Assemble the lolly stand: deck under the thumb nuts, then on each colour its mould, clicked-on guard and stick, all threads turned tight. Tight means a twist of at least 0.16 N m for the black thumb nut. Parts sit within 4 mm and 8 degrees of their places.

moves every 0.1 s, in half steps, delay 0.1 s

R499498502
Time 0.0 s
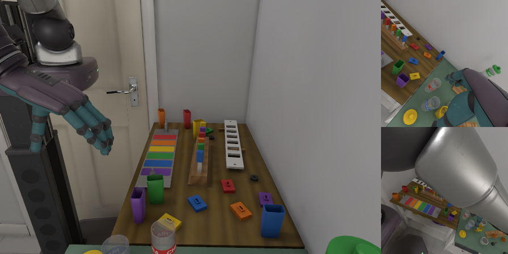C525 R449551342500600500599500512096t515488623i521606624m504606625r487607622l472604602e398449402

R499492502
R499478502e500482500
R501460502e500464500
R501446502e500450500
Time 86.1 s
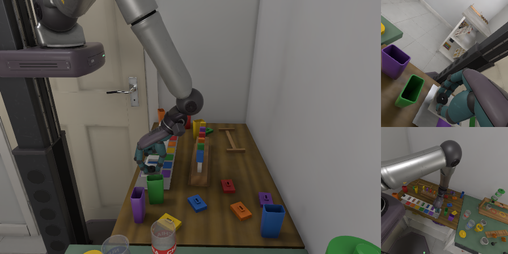C525 R472606404500600500400500497020t515531624i524565625m505566625r490542556l478542551e460477401

R496498501500404500500
R496498501500382500500
R496498501498374501500t500498500r500499502l500499501
R499498503498372501500t500497500r500497503l500498504
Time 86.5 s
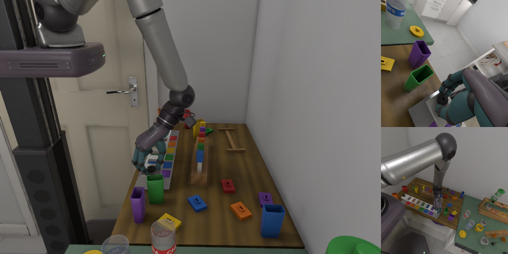C525 R472606404500600500418500443025t515528624i524568625m505568625r490542556l478542551e464473408

R497498503498374501500i500501500r500498506l500499503e528474566
R497498503500380500500m501501500l501498503e525480563
R496498501500388500500r500500503l501499504e524488561
R496498501500392500500r500500502
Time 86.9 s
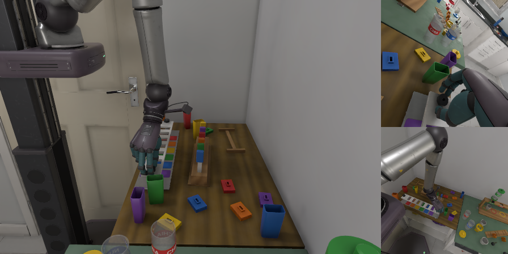C525 R472606404500600500481500402028t515526624i524568625m506569625r490540562l478539555e469468420

R496498501500394500500r500500502l500501503
R496500501500394500500r500500502l500500502
R496500501502390499500r500500502e469512433
R496500501502386499500r500500502
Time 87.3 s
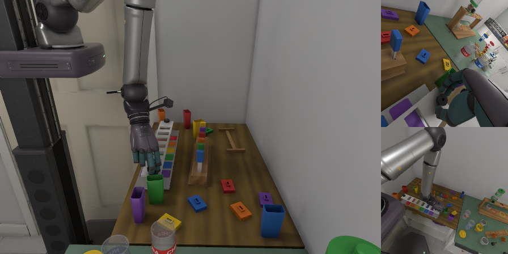C525 R471606405499600499546500411028t515526624i524568625m506569625r490540565l479539559e471468422

R496498500501382497500
R497498499501380497500
R497498499501382497500
R499498498501382497500
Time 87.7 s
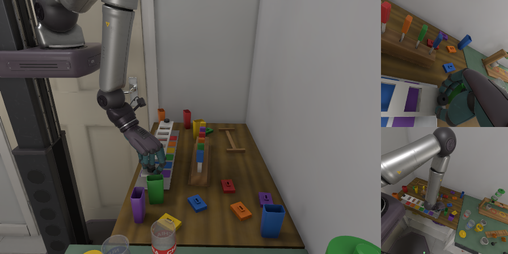C525 R471606405499600500596501473028t515525624i524568625m506569625r490540566l479539560e461468407

R499500496501380497500e486502480
R498500494501376497500e511510506
R497500497500374500500
R497498497501372502500
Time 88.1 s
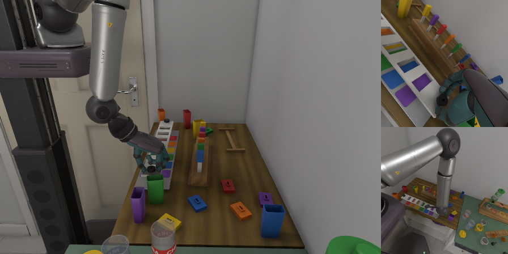C525 R471606405500600500593500538028t515525624i524568625m506569625r490540566l479539560e460469405

R497498497501372502500
R497500497501372502500
R498500501501372502500
R500498500501372502500
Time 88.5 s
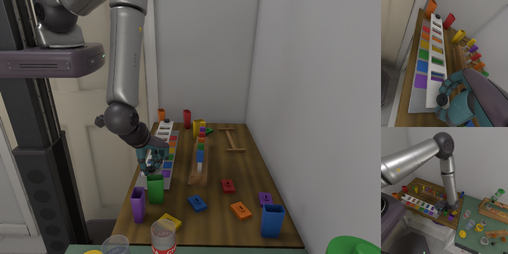C525 R471606404500600499538501593028t515525624i524568625m506569625r490540566l479539560e466473411

R500498500501372502500
R500498500500374500500
R501498502500406500500
R499498503500448500500t500501500i500499500m500498500
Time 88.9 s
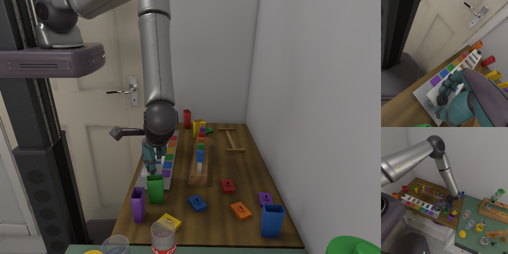C525 R471606404500600500455500590028t515525624i524568625m506569625r490540566l479539560e476480426

Rt500503500i500496500m500495500
hold
Rt500503500i500496500m500495500
R498500501t500503500i500496500m500499500
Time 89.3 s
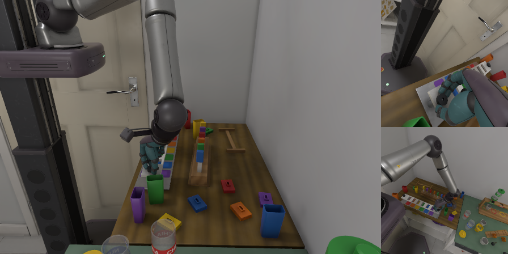C525 R471606404500600500449500586022t515528624i524565625m506565626r490540566l479539560e477480428

Ri500501501
Rt500501500i499500500m500498499
Rt501508498i499495499m500494498r500501498l500501498
Rt501514496i499492497m499491497r500500497l501500497
Rt501513496r500500497l501501497
Rt501513496i499493498m500492497r500500497l501501497
R500500500500506500500r500500497
R498500501500514500500r500500497l500500498
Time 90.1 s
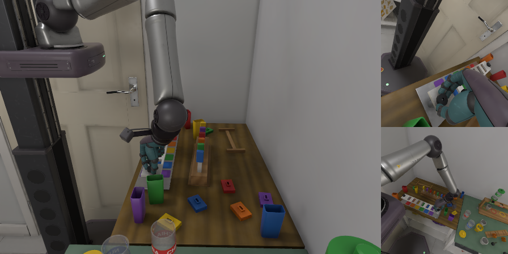C525 R471606404500600500449500586018t515531624i524563625m506563625r490540563l479540556e477480428

R497500499500546500500r500500497l500500498
R496500500500584500500i498493498l500500498e471484443
R496500500500612500500r500501497l500501498
R496498500500624500500t502516496i498492498m499491497l500501498
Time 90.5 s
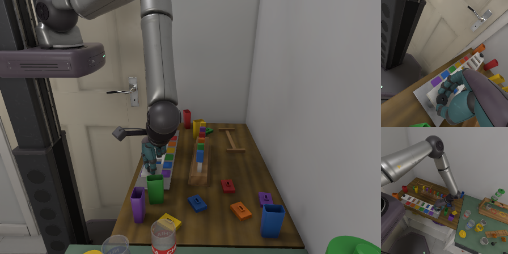C525 R471606404500600500481500598018t515530624i524563625m507563625r490540559l479540553e473478420

R496500501499628498500t502518494i499490497m499490496
R498500501499630498500t503519494r499501499l500501499
R496500501499630498500i498490497m500490496
R496498501499628498500r500501499
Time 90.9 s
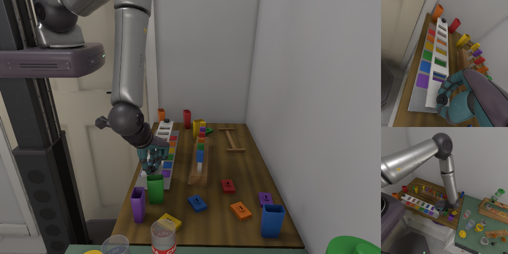C525 R471606404500600500548501588017t515531624i524563625m506563625r490541557l478541551e467473412

R499498503499626498500r500502499
R499500503500624500500
R499500503500622500500
R499500503500622500500e520502524
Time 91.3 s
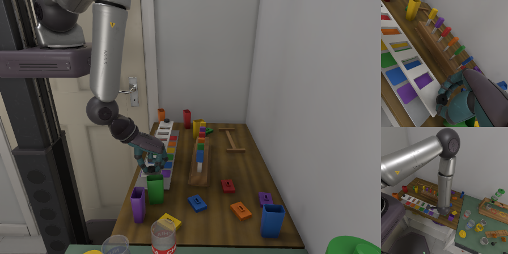C525 R471606404500600500596500528017t515530624i524563625m507562625r490543556l478542551e460468404

R497500503497622499500e547508555
R499500503497622499500
R499500503497620499500
R499500503498616501500
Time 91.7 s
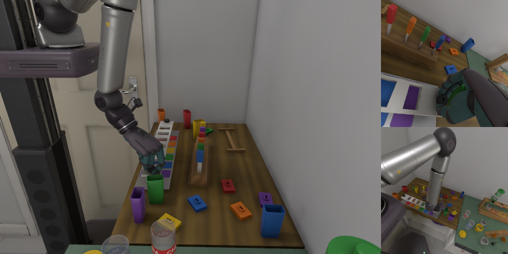C525 R471606404500600501589500454017t515531624i524563625m507563625r490543556l478542551e465469411

R499498503498612501500
R499498503498608501500
R501500502498604501500
R503500501497600499500e513492538
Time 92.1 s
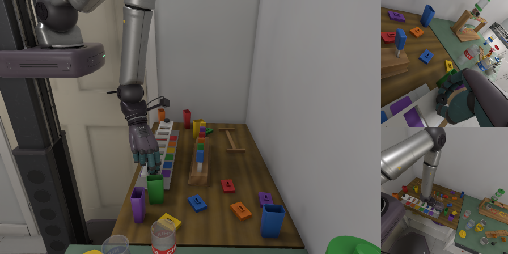C525 R471606404500600500537500407017t516531624i524563625m507563625r490543556l478542551e472468424

R503500501499600498500e486500469
R500500500500604500500e469508420
R500500500501612502500
R500500500501620502500e469528422
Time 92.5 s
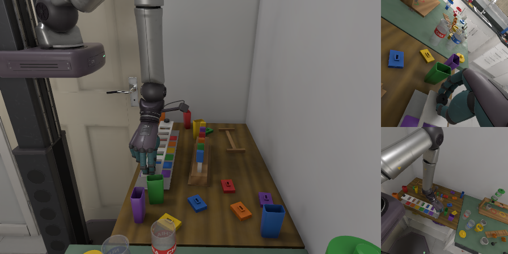C525 R471606404501600499467500406017t515531624i524563625m507563625r490543556l478542551e470468420

R500500500500626500500
R500500500502628499500
R499500498502628499500
R499500498502622499500
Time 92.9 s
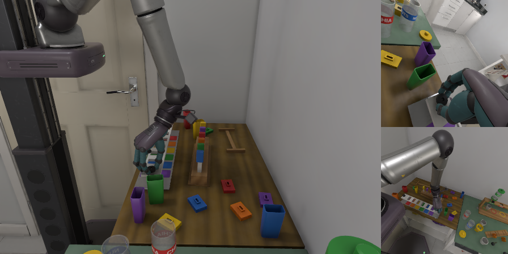C525 R471606404500600499415500447017t515531624i524563625m507563625r490543556l478542551e465472410

R499500498500586500500
hold
R500498500500512500500
hold
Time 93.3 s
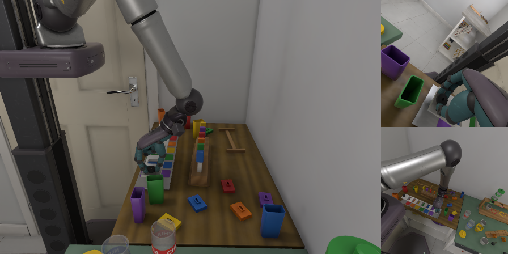C525 R471606404500600500400500501017t515531624i524563625m507563625r490543556l478542551e460477401

hold
R500500500500498500500t501514495i499492497m499492497
R500500500500494500500t500505499i500497499m500497499
R498500501500486500500t500499500i500501500m500501500
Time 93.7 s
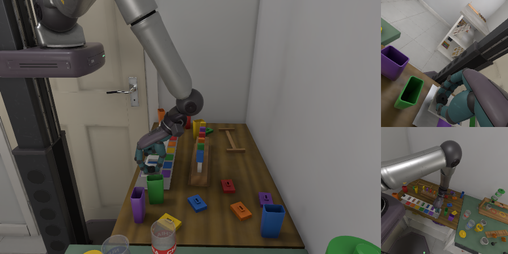C525 R471606404500600500400500502017t515531624i524564625m506563625r490543556l478542551e459477400

R498498501500472500500t500496500i499503500m501503500
R498500501500438500500t500495500i499504500m500504500
R498500501500406500500
R496498501500382500500t500499500
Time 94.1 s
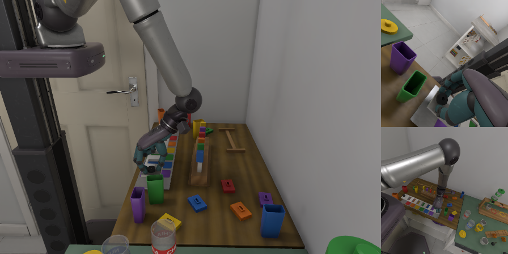C525 R472606404500600500405500469026t515526624i523568625m506567625r490543556l478542551e463475405

R496498501499376498500
R496498501499374498500t500499500m500501500r500498503l501498502
R497498503498376501500r500499503l500499503
R497498503498382501500r500498506l501498505e532480578
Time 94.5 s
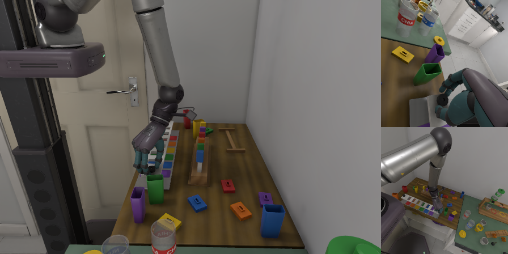C525 R471606404500600500446500416028t515526624i523569625m506568625r490542557l479541552e467470414

R497498503500388500500r500499504l500499503e530488572
R496498501500394500500t500499501
R496498501500394500500r500500502l500500502
R496500501500394500500r500500502e481514452
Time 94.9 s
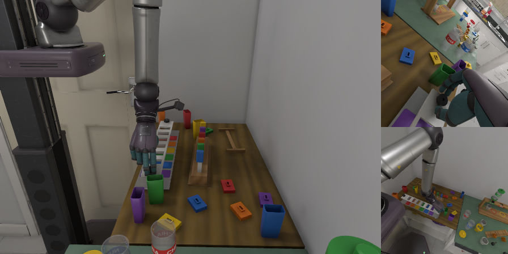C525 R471606404499600500513500401029t515525624i523569625m506569625r490541562l478540556e472467426

R496500501502392499500r500500502
R498500501501388497500r500500502l500500502
R498498501501384497500r500500502
R498498501501382497500
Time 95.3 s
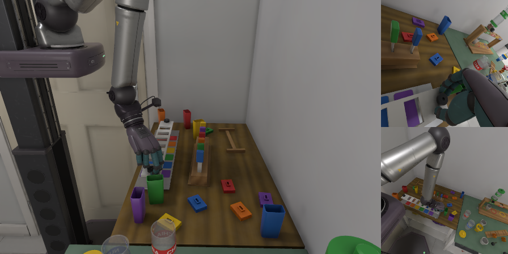C525 R471606405499600500578501438029t515524625i523569625m506569625r490541565l478539559e467469414

R499498498501380497500
R499498496501380497500
R498498494501380497500e465496460
R498498494499380498500
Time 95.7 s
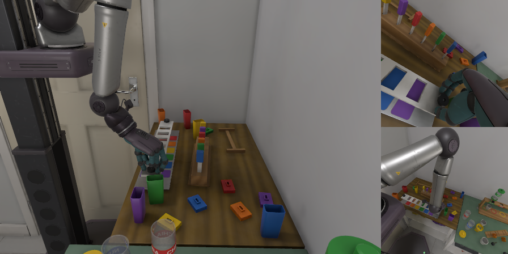C525 R471606405499600500600501498029t515524625i523569625m506569625r490541566l478540559e460468406

R498498494500378500500
R499500496500376500500
R499500498502374499500
R501500497502372499500
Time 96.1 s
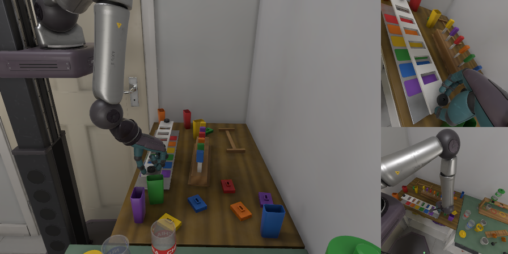C525 R471606404500600499574501567029t515525625i523569625m506569625r490541566l478540559e460469405

R499498498501372502500
R500498500501374502500
R500498500501374502500
R500498500500376500500
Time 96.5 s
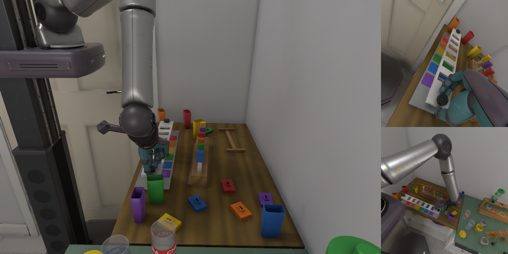C525 R471606404500600500505500600029t515525625i523569625m506569625r490541566l478540559e469475414

R500498500500406500500
R501498502500448500500t500504500i500498500m500497500
Rt500506500i500495500m500495500
Rt500506500m500495500
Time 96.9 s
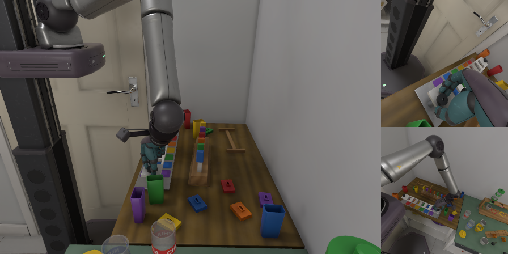C525 R471606404500600500454500589026t515526625i523568625m506567625r490541566l478540559e475479424

R498500501t500505500i500495500m500495500
Rt500502499i500499500m500498499
Rt501510496i499496498m500495497r500500499l501500499
R498500501500500500500t501518494i499492497m499491496r500500497l501500497
Rt502520493i499491497m499490496
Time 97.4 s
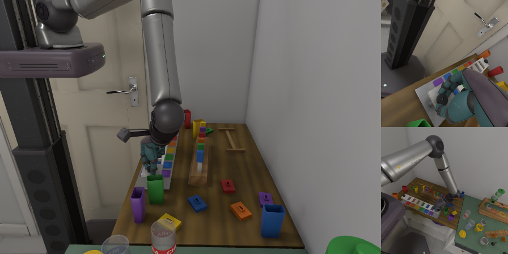C525 R471606404500600500454500589018t516531624i523563625m506564625r490541564l479540558e476479425

Rt501513496i499494498m500493497r500500497
Rr500500497l501500498
Rl501501498
R498498501500506500500r500500497l500501498
R498498501500514500500
